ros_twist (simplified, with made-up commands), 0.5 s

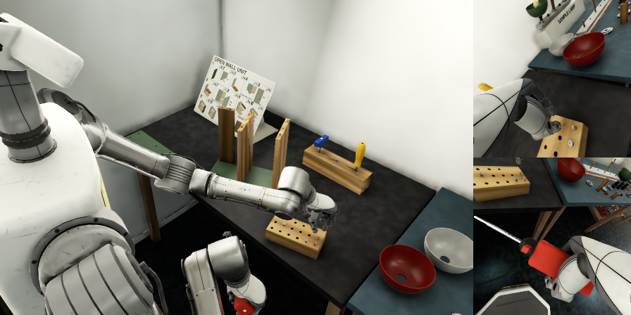R 372 -86 827, -30 25 -92, 76 -52 -39, 0, tips 17 40 129, 24 57 131, 6 49 130, -11 56 129. L 721 -5 848, -1 0 -100, -97 24 1, 5, tips 16 -35 134, 17 -66 136, 7 -47 80, -10 -44 71. Base. Camera 96 -550 1736, 40 68 -61, 87 -50 0

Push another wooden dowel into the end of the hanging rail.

right_twist: {linear: {x: 0.000, y: 0.000, z: 0.000}, angular: {x: 0.00, y: 0.00, z: 0.00}}
right_gripper: {position: 0.000}
right_thumb: {thumb_x: 0.000, thumb_y: 0.000, thumb_z: 0.000}
right_index: {index_x: 0.000, index_y: 0.000, index_z: 0.000}
right_middle: {middle_x: 0.000, middle_y: 0.000, middle_z: 0.000}
right_ring: {ring_x: 0.000, ring_y: 0.000, ring_z: 0.000}
left_twist: {linear: {x: 0.001, y: 0.003, z: -0.054}, angular: {x: 0.00, y: 0.00, z: 0.00}}
left_gripper: {position: 0.005}
left_thumb: {thumb_x: 0.000, thumb_y: 0.000, thumb_z: 0.000}
left_index: {index_x: 0.000, index_y: 0.000, index_z: 0.000}
left_middle: {middle_x: 0.000, middle_y: 0.000, middle_z: 0.000}
left_ring: {ring_x: 0.000, ring_y: 0.000, ring_z: 0.000}
cmd_vel: {linear: {x: 0.000, y: 0.000}, angular: {z: 0.000}}
